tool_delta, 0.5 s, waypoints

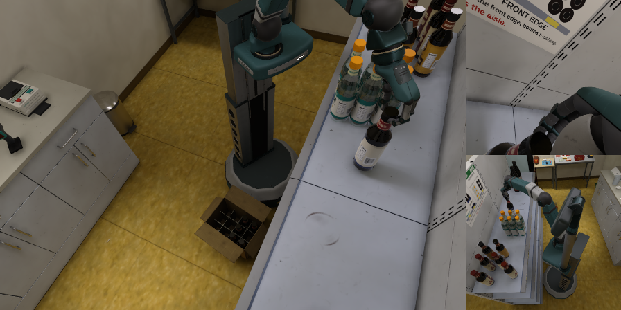R 330 591 468, 1 100 1, 40 0 -92, 25, tips 16 27 124, 21 67 125, 4 66 125. Base. Camera 2104, -8 85 53, 100 10 0

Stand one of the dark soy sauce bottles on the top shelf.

R512503507500501499485t501530489i499478492m500492497 B500500500
